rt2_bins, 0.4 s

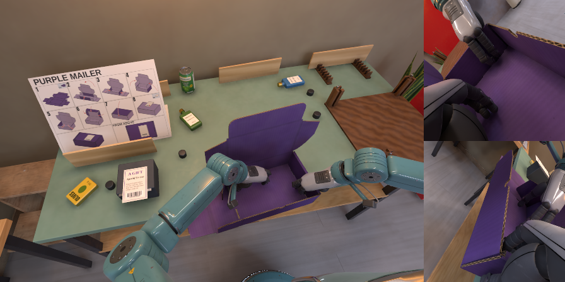R 384 -112 822, 14 -14 -98, 25 96 -11, 9, tips 15 39 124, 21 59 125, 4 66 124. L 442 64 818, 14 1 -99, -13 99 -1, 77, tips 15 0 124, 22 -91 126, 4 -93 125. Base. Camera 143 228 1517, 59 -8 -81, -18 -98 -4

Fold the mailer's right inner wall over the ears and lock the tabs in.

0 128 128 128 128 128 128 255 128 128 128 128 128 128 128 128 128 144 123 128 128 128 105 46 128 128 128 128 127 128 128 128 128 128 128 128
